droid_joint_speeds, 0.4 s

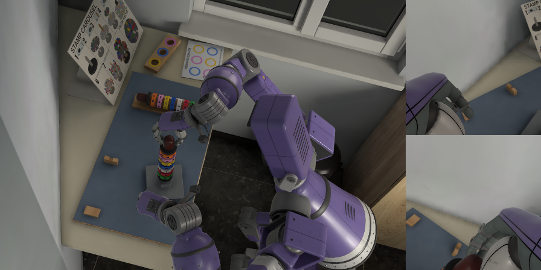R joints 160 21 -78 95 87 -101 73, 509 0 302, 0 0 -100, 100 1 0, 32, tips 15 24 124, 24 71 125, 6 71 125, -10 40 59. L joints 141 65 -67 113 97 -81 51, 499 186 247, -5 -34 -94, -99 14 0, 38, tips 15 -11 124, 15 -83 125, 6 -44 74, -10 -40 66. Torso joints 244. Base. Camera 390 740 1539, 2 -54 -84, -97 -21 12

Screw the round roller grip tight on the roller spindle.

[-0.46, 0.20, 0.46, -0.26, 0.58, 0.49, -2.24, 0.63, 0.001, -0.003, 0.000, 0.000, 0.003, 0.000, 0.000, 0.003, 0.000, 0.000, -0.002, 0.015, 0.00, 0.00, 0.00, 0.00, 0.00, 0.00, 0.00, 0.61, 0.000, 0.000, 0.000, 0.000, 0.000, 0.000, 0.000, 0.000, 0.000, 0.000, 0.000, 0.000, 0.001, 0.000, 0.000, 0.000]
